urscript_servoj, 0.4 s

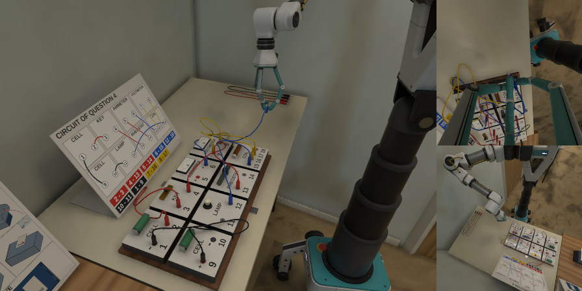R joints 84 68 -111 132 80 -61 -61, 388 -211 166, -6 25 -97, -56 79 24, 16, tips 0 2 196, 16 12 198, 19 -10 178. Torso joints 517. Base. Camera 444 753 711, 9 -79 -60, -99 -12 0
servoj([1.4678, 1.1895, -1.9325, 2.3060, 1.3978, -1.0643, -1.0644])
rq_move(231)
set_thumb([0.000, 0.002, 0.196])
set_index([0.016, 0.012, 0.198])
set_middle([0.019, -0.010, 0.178])
set_torso([0.517])
set_base([0.000, 0.000, 0.0000])

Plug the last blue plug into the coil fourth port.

servoj([1.3698, 1.1986, -1.8820, 2.2068, 1.6261, -0.7498, -1.4329])
rq_move(254)
set_thumb([0.000, 0.011, 0.192])
set_index([0.001, 0.001, 0.192])
set_middle([0.018, -0.011, 0.178])
set_base([0.000, 0.000, -0.0001])
